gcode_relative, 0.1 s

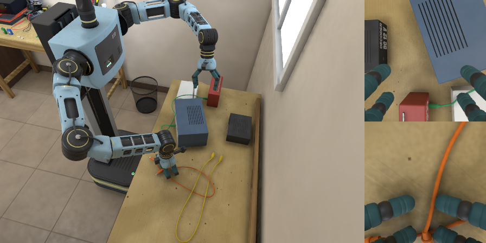R 466 -297 -3, 0 0 -100, 67 -74 0, 18, tips 19 -17 109, 19 17 109, -19 17 109, -19 -17 109. L 543 71 208, 12 -33 -94, -99 -3 -12, 77, tips 18 47 131, 19 -46 132, -19 -46 132, -19 47 131. Base. Camera 654 -775 946, -16 62 -77, 96 28 2

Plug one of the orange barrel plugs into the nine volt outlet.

T1 G91 G1 X0.0 Y0.0 Z0.0 A0.0 B0.0 C0.0 S17.7
